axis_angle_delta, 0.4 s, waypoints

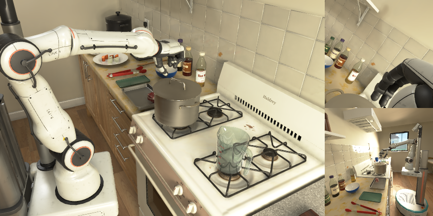R 486 327 312, 28 30 -91, 71 57 40, 35, tips 21 38 177, 34 94 178, 9 94 178, -14 57 94, -30 55 85. Base. Camera 165 -775 793, 22 83 -51, 97 -25 0

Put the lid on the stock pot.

position: -2.8 -1.2 3.8; rotation: -0.03 -0.31 0.95 10.6; gripper: 3.5; thumb: 0.0 0.0 0.0; index: 0.0 0.0 0.0; middle: 0.0 0.0 0.0; ring: 0.0 0.0 0.0; little: 0.0 0.0 0.0
base: 0.0 0.0 0.0
